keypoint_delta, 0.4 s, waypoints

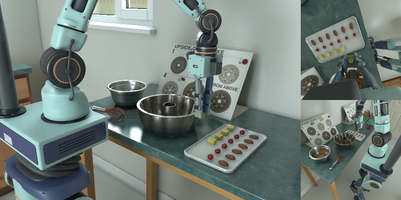R 171 337 841, 1 100 0, -75 0 -67, 23. Base. Camera 473, 0 34 94, 100 0 0

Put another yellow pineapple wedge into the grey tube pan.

R420490592502500483493500515 B500500500
